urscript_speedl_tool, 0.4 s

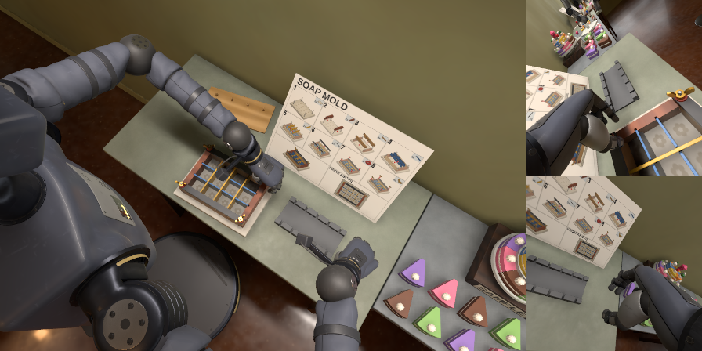R 205 855 132, -1 100 0, 75 1 66, 36, tips 15 21 125, 24 72 126, 6 72 126, -10 40 66, -21 39 59. L 15 970 355, -2 100 0, -85 -2 52, 17, tips 8 -20 126, 16 -60 126, 6 -44 74, -10 -40 65, -21 -39 59. Base. Camera 1054, 1 93 38, 100 -1 0

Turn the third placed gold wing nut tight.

speedl(in_tool([0.000, 0.000, 0.000, 0.00, 0.00, 0.00]), a=5) # right
rq_move(160) # right
set_thumb([0.000, 0.000, 0.000]) # right
set_index([0.000, 0.000, 0.000]) # right
set_middle([0.000, 0.000, 0.000]) # right
set_ring([0.000, 0.000, 0.000]) # right
set_little([0.000, 0.000, 0.000]) # right
speedl(in_tool([0.002, -0.002, -0.003, 0.00, 0.00, 0.08]), a=5) # left
rq_move(223) # left
set_thumb([0.020, -0.033, 0.001]) # left
set_index([0.000, 0.000, 0.000]) # left
set_middle([0.000, 0.000, 0.000]) # left
set_ring([0.001, 0.000, 0.002]) # left
set_little([0.000, 0.000, 0.000]) # left
set_base([0.000, 0.000, 0.000])
